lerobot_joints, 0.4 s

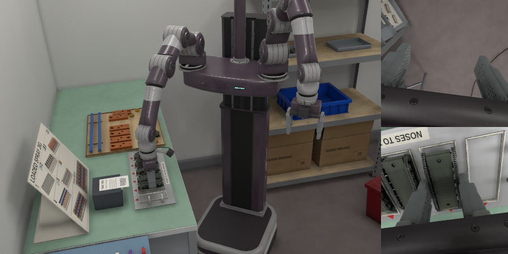R joints -2 64 40 41 0 35 56, 531 -176 43, -1 -1 -100, 81 59 -1, 41. L joints 32 26 11 110 0 33 -32, 375 384 292, 0 0 -100, 0 100 0, 94. Torso joints 851. Base. Camera 1686 585 1031, -79 -39 -48, -42 91 -5
{"right_j1.pos": -1.6, "right_j2.pos": 64.0, "right_j3.pos": 40.2, "right_j4.pos": 41.1, "right_j5.pos": -0.5, "right_j6.pos": 35.0, "right_j7.pos": 56.0, "right_grip.pos": 44, "left_j1.pos": 31.9, "left_j2.pos": 25.6, "left_j3.pos": 10.9, "left_j4.pos": 110.2, "left_j5.pos": 0.0, "left_j6.pos": 33.3, "left_j7.pos": -31.9, "left_grip.pos": 100, "t1.pos": 850.5, "forward.pos": 0.0, "left.pos": 0.0, "turn_left.pos": 0.0}

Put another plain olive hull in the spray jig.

{"right_j1.pos": -1.6, "right_j2.pos": 66.5, "right_j3.pos": 39.6, "right_j4.pos": 39.7, "right_j5.pos": -0.5, "right_j6.pos": 34.5, "right_j7.pos": 55.9, "right_grip.pos": 34, "left_j1.pos": 31.9, "left_j2.pos": 25.6, "left_j3.pos": 10.9, "left_j4.pos": 110.2, "left_j5.pos": 0.0, "left_j6.pos": 33.3, "left_j7.pos": -31.9, "left_grip.pos": 100, "t1.pos": 850.5, "forward.pos": -0.1, "left.pos": 0.0, "turn_left.pos": 0.0}
